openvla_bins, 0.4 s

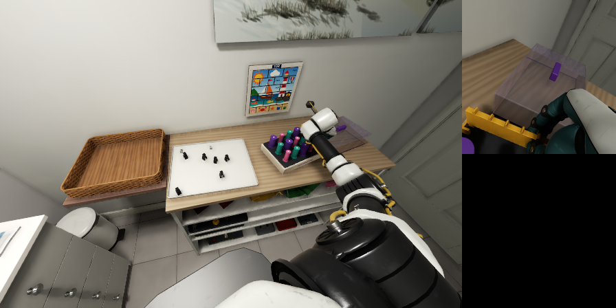R 433 -93 832, -9 43 90, 92 -32 24, 2, tips 16 37 124, 24 54 125, 7 55 125, -10 43 56, -22 42 51. Base. Head -29 46. Camera 640, 0 -69 -73

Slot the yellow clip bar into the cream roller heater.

127 131 134 127 129 126 0 128 128 128 128 128 128 128 128 128 128 128 128 128 128 128 128 128 128 128 128
